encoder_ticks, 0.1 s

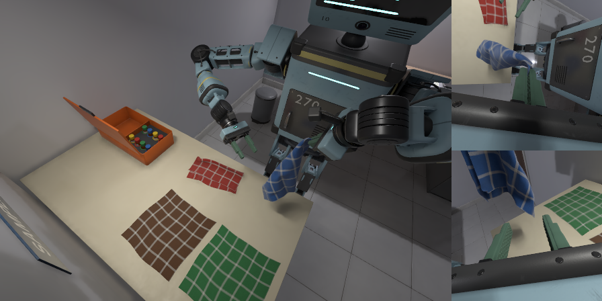R joints 51 76 -72 131 123 -10 -61, 350 -157 240, 39 87 -32, 91 -41 -1, 51. L joints 119 24 -95 83 -36 89 -31, 388 38 448, -43 -38 -82, -90 11 42, 2. Torso joints 518. Base. Camera 855 31 831, -58 -33 -74, -54 84 6
2629,2917,1225,3544,3447,1930,1353,51,3403,2327,964,2996,1637,3066,1699,2,518,0,0,2048

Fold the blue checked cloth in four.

2627,2917,1226,3544,3449,1930,1350,51,3377,2289,978,2929,1656,3146,1626,0,518,0,0,2048
